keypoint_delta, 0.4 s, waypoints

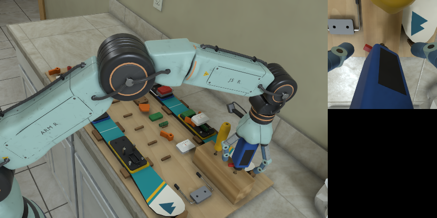R 305 594 572, 1 100 2, 99 -1 12, 85, tips 0 -51 147, 44 25 146, -44 25 147. Base. Camera 750, 8 62 78, 99 -13 0

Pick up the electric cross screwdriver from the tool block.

R501500501537499503459501493t500523500i483490500m518490500 B500500500
